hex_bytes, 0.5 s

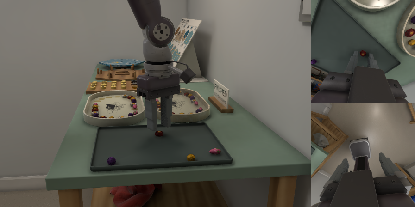R -295 70 247, 0 100 0, -45 0 -89, 94. L 7 266 727, 1 100 1, 81 -1 59, 32. Base. Camera 304, 0 28 96, 100 1 0

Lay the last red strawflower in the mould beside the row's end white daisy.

8008008008008008000007FB7FC8F4800800800A8F800800800
